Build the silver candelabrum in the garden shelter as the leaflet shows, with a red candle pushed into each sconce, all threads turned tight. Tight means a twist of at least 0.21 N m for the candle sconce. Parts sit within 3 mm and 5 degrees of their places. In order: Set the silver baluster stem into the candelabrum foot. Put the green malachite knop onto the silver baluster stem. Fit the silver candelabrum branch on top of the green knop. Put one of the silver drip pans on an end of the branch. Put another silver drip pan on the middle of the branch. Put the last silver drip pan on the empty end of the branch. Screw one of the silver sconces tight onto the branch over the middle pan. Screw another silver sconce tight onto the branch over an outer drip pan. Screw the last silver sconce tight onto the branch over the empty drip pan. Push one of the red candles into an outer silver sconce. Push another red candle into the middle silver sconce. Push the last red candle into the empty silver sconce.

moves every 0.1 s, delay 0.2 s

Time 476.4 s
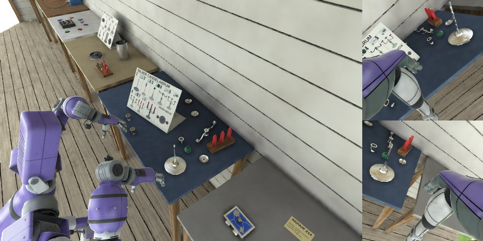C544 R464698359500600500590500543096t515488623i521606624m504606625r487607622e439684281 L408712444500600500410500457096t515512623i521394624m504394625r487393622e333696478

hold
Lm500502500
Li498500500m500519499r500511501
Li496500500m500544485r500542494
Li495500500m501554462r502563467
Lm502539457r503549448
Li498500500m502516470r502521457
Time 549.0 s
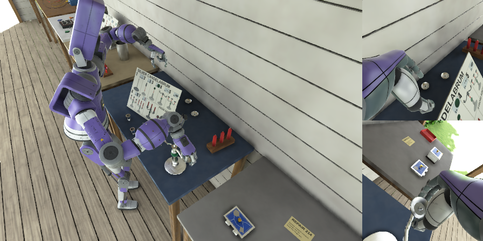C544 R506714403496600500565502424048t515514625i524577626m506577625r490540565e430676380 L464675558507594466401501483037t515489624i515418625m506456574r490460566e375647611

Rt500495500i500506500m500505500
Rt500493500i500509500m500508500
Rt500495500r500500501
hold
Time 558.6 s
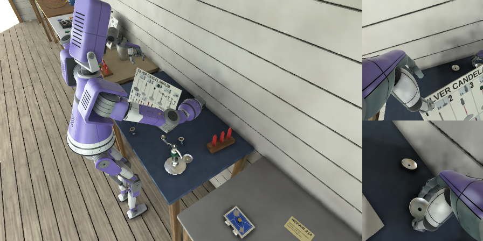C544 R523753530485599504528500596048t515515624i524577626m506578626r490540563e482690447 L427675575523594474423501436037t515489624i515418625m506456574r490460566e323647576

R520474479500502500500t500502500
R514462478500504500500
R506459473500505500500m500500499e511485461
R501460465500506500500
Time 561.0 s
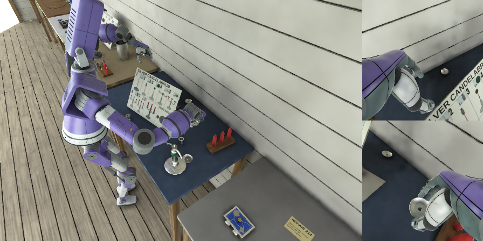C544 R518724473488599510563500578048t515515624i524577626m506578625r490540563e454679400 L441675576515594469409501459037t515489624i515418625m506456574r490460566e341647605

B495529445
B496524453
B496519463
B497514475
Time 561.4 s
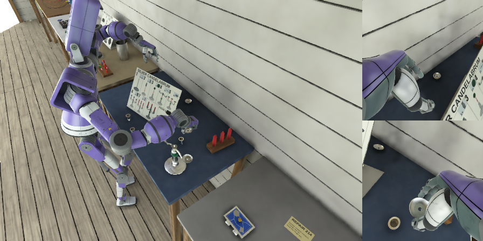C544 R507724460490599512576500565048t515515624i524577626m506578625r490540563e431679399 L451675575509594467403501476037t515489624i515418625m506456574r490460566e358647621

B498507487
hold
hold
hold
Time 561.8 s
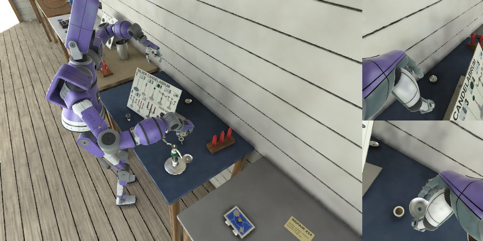C544 R501724455491599513581500558048t515515624i524577626m506578625r490540563e421679400 L455675574506594466401501485037t515489624i515418625m506456574r490460566e366647628

hold
hold
hold
hold
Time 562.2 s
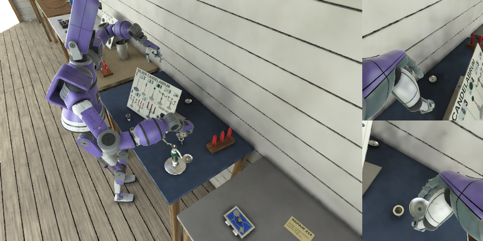C544 R502724454491599513581500558048t515515624i524577626m506578625r490540563e421679400 L455675573506594466401501485037t515489624i515418625m506456574r490460566e366647628

R499487496500498500500
R496474491500496500500
R493468480499492499500
R489468470499488499500
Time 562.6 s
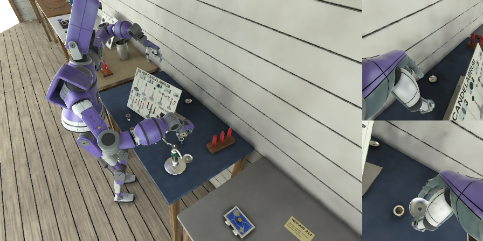C544 R501723454491599513581500559048t515515624i524577626m506578625r490540563e421678399 L455675573506594466401501485037t515489624i515418625m506456574r490460566e366647628

R486472463500486499500
R485476460500485499500
R485481459499486499500
R485485460499488499500
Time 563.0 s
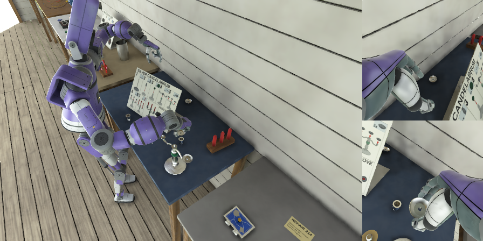C544 R497709442491599511570499571048t515515624i524577626m506578625r490540563e417672394 L455675573506594466401501485037t515489624i515418625m506456574r490460566e366647628

R487494468500492500500
R491502477
R496503487
hold
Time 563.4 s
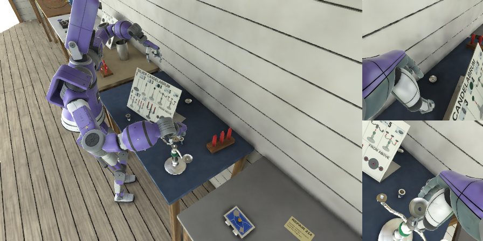C544 R491703426491599509557498582048t515515624i524577626m506578625r490540563e413668389 L455675573506594466401501485037t515489624i515418625m506456574r490460566e366647628

R500501500
hold
hold
hold
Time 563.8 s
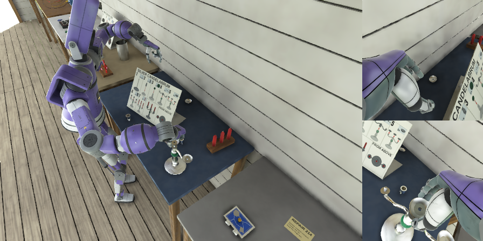C544 R490704422491599508556498583048t515515624i524577626m506578625r490540563e411668388 L455675573506594466401501485037t515489624i515418625m506456574r490460566e366647628

R500501500500500501500
R500503500502500503500
R500505500502500503500
R500506500
R500506500
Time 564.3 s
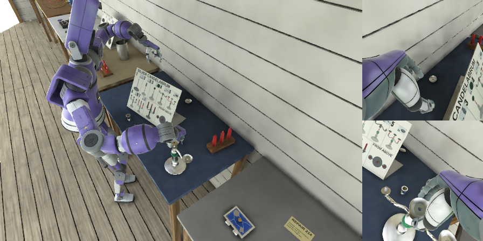C544 R490705422488599510556498583048t515515624i524577626m506578625r490540563e412668389 L455675573506594466401501485037t515489624i515418625m506456574r490460566e366647628

R500505500
R500505500
R500506500
R500506500
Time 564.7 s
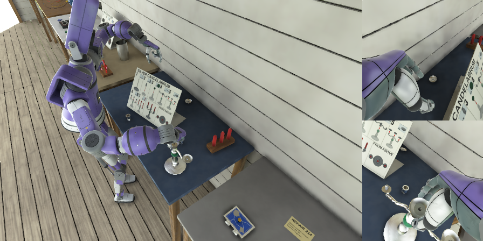C544 R490707422487599510556499583048t515515624i524577626m506578625r490540563e412669389 L455675573506594466401501485037t515489624i515418625m506456574r490460566e366647628

R500505500
R500505500
R500505500
R500504500
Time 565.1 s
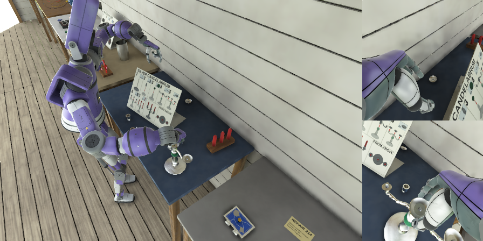C544 R490710422487599510556499583048t515515624i524577626m506578625r490540563e412670389 L455675573506594466401501485037t515489624i515418625m506456574r490460566e366647628

hold
hold
hold
R500500500t500501500i500499500
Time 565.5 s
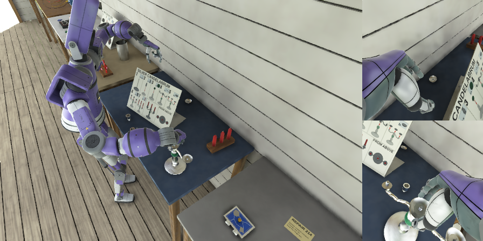C544 R490711422487599510556499583048t515515624i524577626m506578625r490540563e412670390 L455675573506594466401501485037t515489624i515418625m506456574r490460566e366647628

Rt500499500i500499500
Ri500501500m500501500
Rt500498500i500502500m500502500
Rt500498500i500503500m500503500
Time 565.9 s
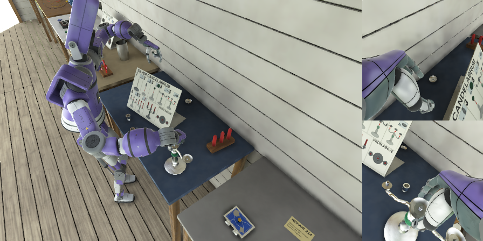C544 R490711422487599510556499583049t515514624i524577626m506578625r490540563e412670390 L455675573506594466401501485037t515489624i515418625m506456574r490460566e366647628

Rt500497500i500504500m500504500
Rt500493500i500509500m500508500r500500502
Rm500506501
Ri499504500r500500502
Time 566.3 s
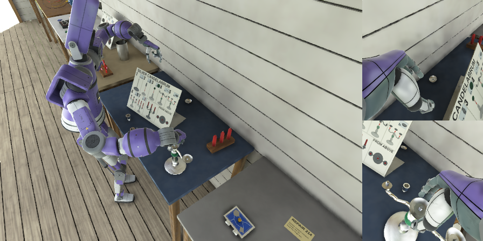C544 R490711422487599510556499583055t515511624i524582626m506582625r490540563e412670390 L455675573506594466401501485037t515489624i515418625m506456574r490460566e366647628

Rm500501500r500500502
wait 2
R500495500
R500487500
R502478502500501500500
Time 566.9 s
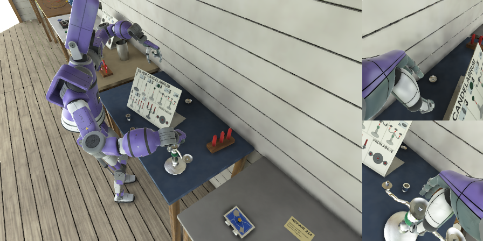C544 R490711422487599510556499583066t515506624i523587626m507587625r490540566e412670390 L455675573506594466401501485037t515489624i515418625m506456574r490460566e366647628

R505471505500503500500e504488499
R511471513499507499500
R519476521498512498500
R524482529498515498500
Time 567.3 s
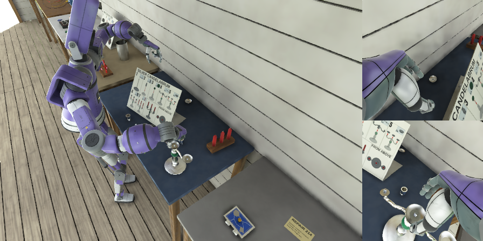C544 R491702423488599510558499581066t515506624i523587626m507587625r490540566e413667389 L455675573506594466401501485037t515489624i515418625m506456574r490460566e366647628

R526488533498516498500
R525494534497516498500
R522498533497515498500
R518502530498511498500
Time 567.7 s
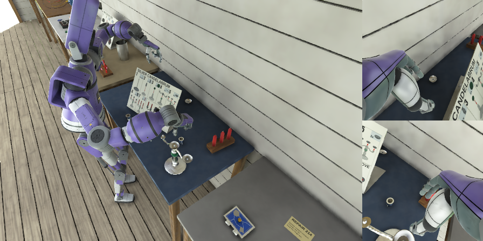C544 R500694435492599509574500567066t515506624i523587626m507587625r490540566e420666393 L455675573506594466401501485037t515489624i515418625m506456574r490460566e366647628

R513507523
R508508514500501499500
hold
hold
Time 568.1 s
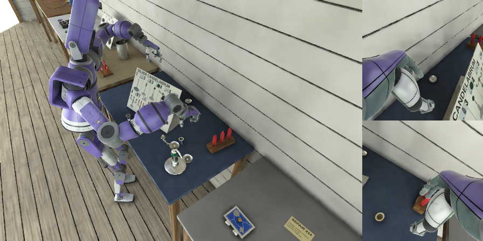C544 R508695448495600507583500555066t515506624i523587626m507587625r490540566e427667400 L455675573506594466401501485037t515489624i515418625m506456574r490460566e366647628

hold
R500500500
hold
B500498504
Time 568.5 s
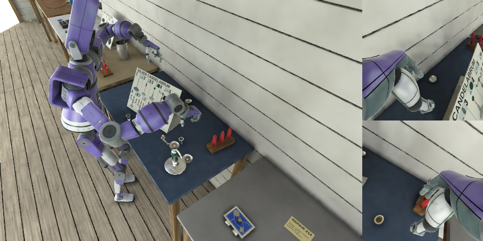C544 R509696449496600507584500555066t515506624i523587626m507587625r490540566e427667401 L455675573506594466401501485037t515489624i515418625m506456574r490460566e366647628

B500494510
B500490517
B500487524
B501484531
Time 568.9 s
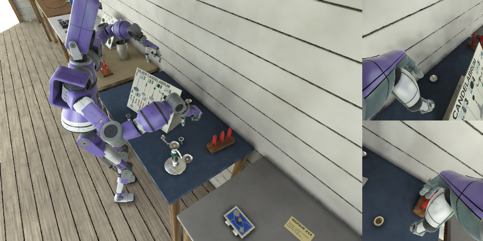C544 R510696451496600507582500557066t515506624i523587626m507587625r490540566e429667401 L454675574507594466402501483037t515489624i515418625m506456574r490460566e365647627

B501480537
B501477542
B501473548
B501470554
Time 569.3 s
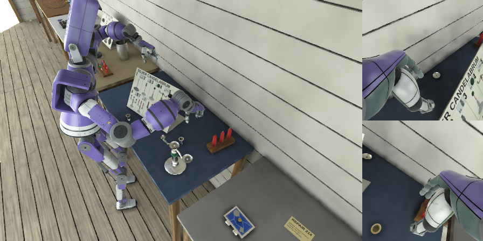C544 R515696458495600506576500564066t515506624i523587626m507587625r490540566e438667400 L447675575510594467404501473037t515489624i515418625m506456574r490460566e354647619

B502468559
B502467561
B502466564
B502463568
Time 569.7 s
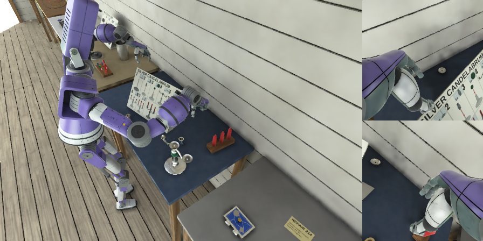C544 R522696470494600506565500576066t515506624i523587626m507587625r490540566e455667400 L435675574516594470410501457037t515489624i515418625m506456574r490460566e337647604

B502462570
B503461572
B503461571
B503461571
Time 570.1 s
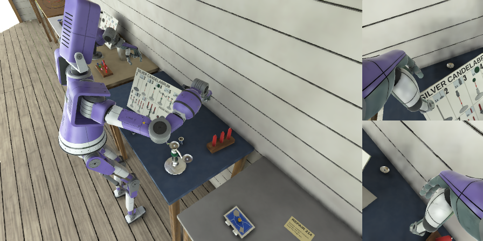C544 R528696487493600504548500588066t515506624i523587626m507587625r490540566e476667405 L422675571522594473420501440037t515489624i515418625m506456574r490460566e320647581

B502462570
B502464568
B502465566
B502466564
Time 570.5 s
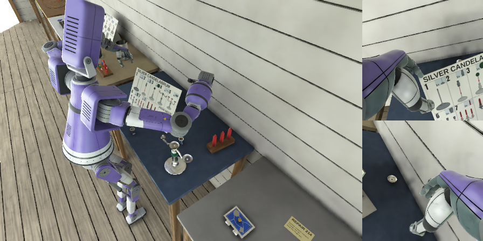C544 R530696506492600503528500596066t515506624i523587626m507587625r490540566e497667415 L409675565527594479435501424037t515489624i515418625m506456574r490460566e307647553

B502468557
B502470554
B501473549
B501476545
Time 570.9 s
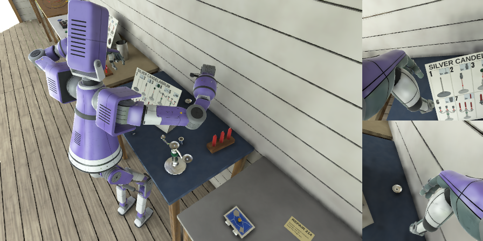C544 R529696522492600501510500600066t515506624i523587626m507587625r490540566e513667427 L398675558530594484450501413037t515489624i515418625m506456574r490460566e300647526

B501480538
B500483532
B500486525
B500490518
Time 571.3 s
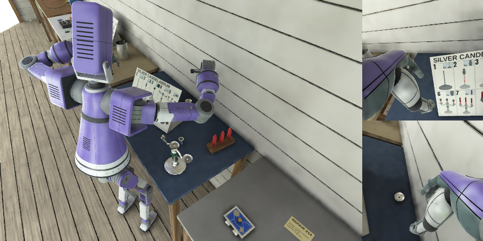C544 R526696533492600500497500600066t515506624i523587626m507587625r490540566e524667438 L392675552532594488462501408037t515489624i515418625m506456574r490460566e299647507

B500494512
hold
R499500501
hold
